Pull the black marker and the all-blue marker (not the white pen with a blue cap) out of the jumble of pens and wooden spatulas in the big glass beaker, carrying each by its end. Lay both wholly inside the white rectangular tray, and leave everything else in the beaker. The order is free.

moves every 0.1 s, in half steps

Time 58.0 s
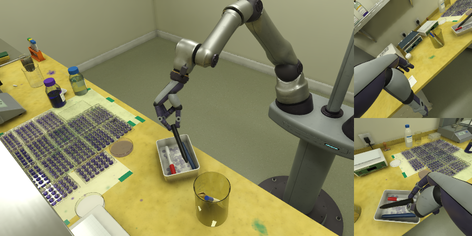C540 R483652424522582447403526500000t516537636i524564637m506532579r489528570 L608624356500600501581499559106t517512636i528385637m506384638r482384634

R503528498500510500500
R502544499500514500500
R502556499503516500500
R501552502514508502500
R501542502524500502500
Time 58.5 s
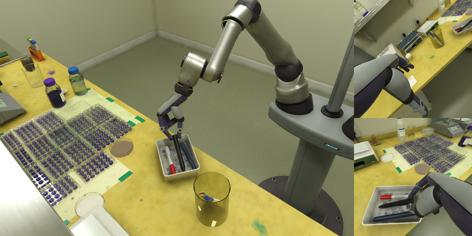C540 R483665425517586452404525511000t516537636i524564637m505532579r489528570 L608624356500600501581499559106t517512636i528385637m505384638r482384634

R501530502531496501500
R500520500535494503500
R500518497537492502500
R500518497534494501500
R502518499530494502500
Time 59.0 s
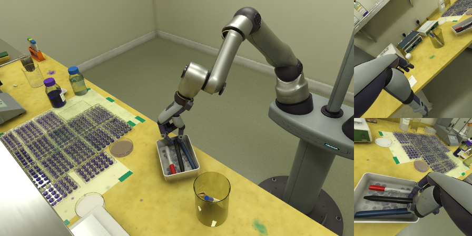C540 R483671426517597482403519513000t516537636i524564637m506532579r489528570 L608624356501600501581499559106t517512636i528385637m506384638r482384634

R502516499524496502500
R502510499514498502500
hold
hold
R500502500
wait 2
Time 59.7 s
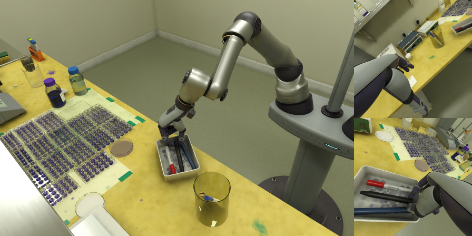C540 R484673426516598491402517513000t517537636i524564637m505532579r489528570 L608624356500600501581499559106t517512636i528385637m506384638r482384634

Rt502506498i499494498
Rt500500501i500501500
Rt500499500
Rt500499500i500501500
Ri500501500
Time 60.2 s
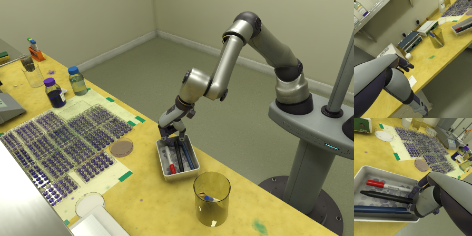C540 R484673426516598491402517513000t516535637i524566638m506532579r489528570 L608624356500600501581499559106t517512636i528385637m505384638r482384634

hold
R500494500
R500484500
R498466501
R498448504
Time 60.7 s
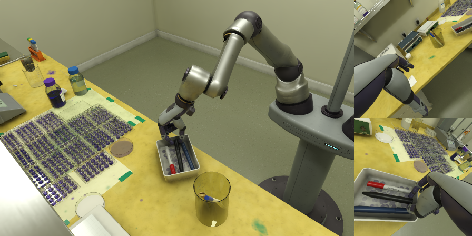C540 R483670426516598491402517513000t516535636i524567638m505532579r489528570 L608624356500600501581499559106t517512636i528385637m506384638r482384634

R507436509t500496500i500504500m500500502r500500502
R522430516t500495500i500505500m500502510r500501509
R533426523m500502513r500501512
R532434525i500502500m500503512r500501511
R529446521t500499500i500501500m500503509r500502509
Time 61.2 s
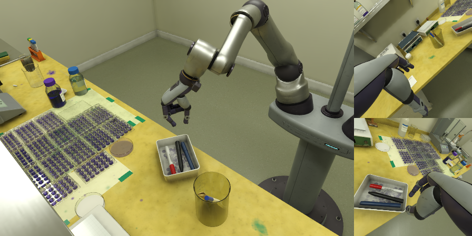C540 R489651431515598491402517513006t516530636i524572638m505534592r489528582 L608624356500600501581499559106t517512636i528385637m505384638r482384634

R519464515i500501500m500502506
R511480507
Rm500501502r500501502
hold
hold
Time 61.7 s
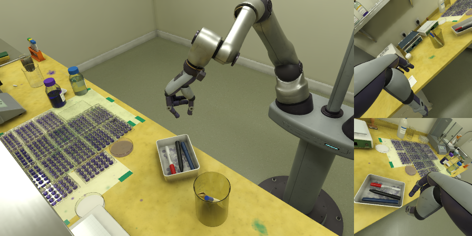C540 R492645433516598491402517513008t516530636i524573638m505536598r489531588 L608624356500600501581499559106t517512636i528385637m505384638r482384634

hold
hold
hold
hold
hold
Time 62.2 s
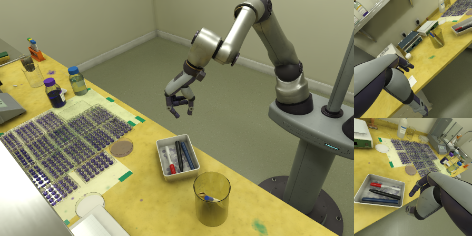C540 R492646433516598491402517513008t516530636i524573638m505536598r489531588 L608624356500600501581499559106t517512636i528385637m506384638r482384634

hold
hold
hold
hold
hold
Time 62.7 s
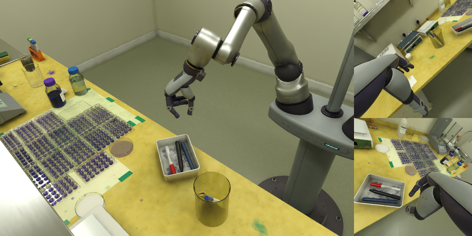C540 R492646433516598491402517513008t516530636i524573638m506536598r489531588 L608624356500600501581499559106t517512636i528385637m505384638r482384634

done
